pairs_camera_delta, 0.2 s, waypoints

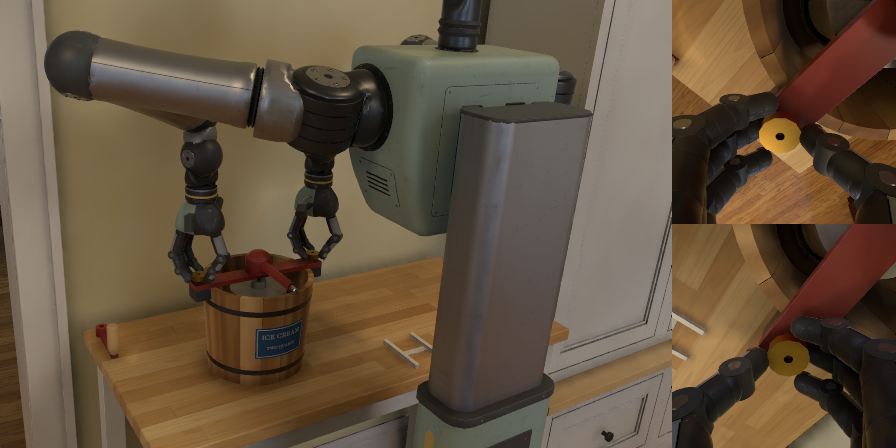R -47 57 1502, -7 94 35, -96 -15 23, 26, tips 0 -20 145, 23 14 145, 0 24 148, -23 14 145. L -264 93 1363, -8 94 34, 95 17 -25, 26, tips 0 20 145, 23 -13 145, 0 -24 148, -23 -15 145. Base. Camera 806, 6 -94 -35

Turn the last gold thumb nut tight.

R: position x=+0 y=+0 z=+0 rotation rx=+0.8 ry=-6.9 rz=-2.3 grip=+2 thumb thumb_x=+0 thumb_y=-1 thumb_z=+0 index index_x=+0 index_y=+1 index_z=+0 middle middle_x=+0 middle_y=+1 middle_z=+0 ring ring_x=+0 ring_y=+1 ring_z=+0 | L: position x=-1 y=+0 z=+0 rotation rx=+0.6 ry=-6.8 rz=-2.4 grip=+1 thumb thumb_x=+0 thumb_y=+1 thumb_z=+0 index index_x=+0 index_y=-1 index_z=+0 middle middle_x=+0 middle_y=-1 middle_z=+0 ring ring_x=+0 ring_y=-1 ring_z=+0 | base forward=+0 left=+0 turn_left=+0.0
